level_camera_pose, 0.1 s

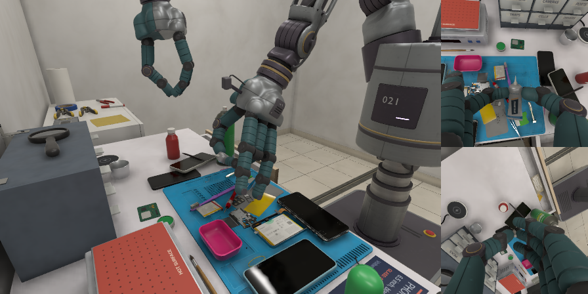R -152 114 763, 12 99 1, 99 -12 5, 3, tips 0 -16 232, 37 8 232, 0 16 235, -37 8 232. L 3 277 558, -51 84 -17, -46 -10 88, 26, tips 0 30 208, 37 -139 226, 0 -24 210, -37 -125 232. Camera 1135, -1 39 92, 100 2 0
R462529441512599501599488505003t500500500i500500500m500500500r500500500 L501569390449584483454490588026t500500500i500500500m500500500r500500500

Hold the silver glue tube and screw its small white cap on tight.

R462528440511599500599489505000t500505498m500489496 L501566389436576488463484592011t500496498i500497498m500507497
